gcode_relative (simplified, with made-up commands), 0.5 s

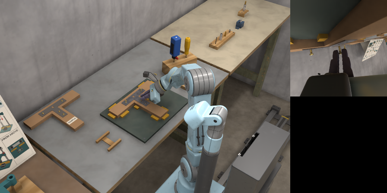R 456 -119 46, 61 51 -61, -65 76 -1, 8. Base. Camera -303 810 1107, 47 -58 -66, -77 -63 1

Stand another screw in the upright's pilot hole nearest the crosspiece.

G91 G1 X0.4 Y-1.1 Z-4.0 A1.3 B1.2 C0.0 S0.0
